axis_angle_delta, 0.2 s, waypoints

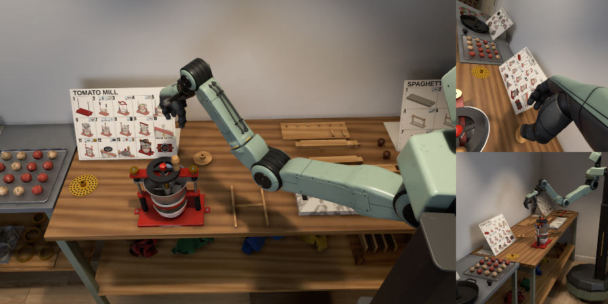R 504 634 1145, 0 0 -100, 74 68 0, 46, tips 19 24 148, 31 88 150, 8 88 149, -13 49 79. Base. Camera -423 374 1948, 70 7 -72, 8 -100 -2

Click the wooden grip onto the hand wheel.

done
